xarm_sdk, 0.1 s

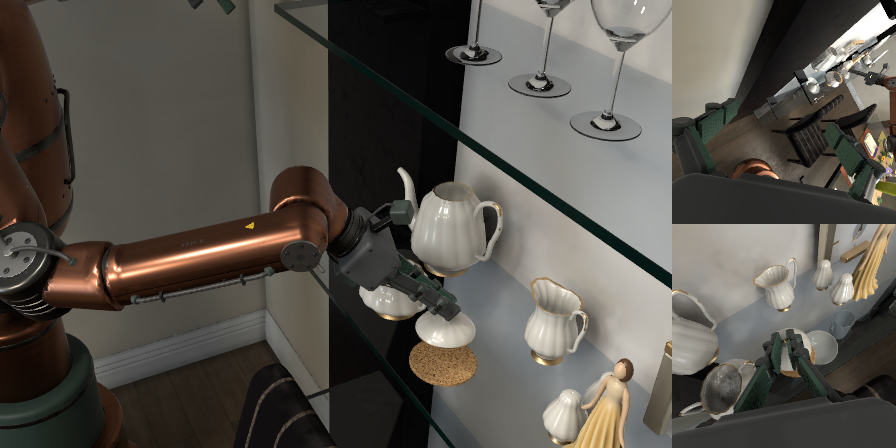R 574 -789 112, 70 -25 -67, -34 -94 0, 11. L 546 58 305, 32 -68 -66, -67 -65 35, 138. Camera 62 -1468 777, 38 75 -54, 89 -45 0
right.set_servo_cartesian([573.8, -789.0, 111.5, -179.6, -48.0, -20.1])
right.set_gripper_position(65)
left.set_servo_cartesian([546.2, 57.6, 304.8, 152.1, -42.1, -26.5])
left.set_gripper_position(850)

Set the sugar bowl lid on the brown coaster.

right.set_servo_cartesian([573.5, -790.7, 71.7, -180.0, -48.3, -20.0])
right.set_gripper_position(0)
left.set_servo_cartesian([545.9, 57.9, 304.9, 152.1, -42.1, -26.5])
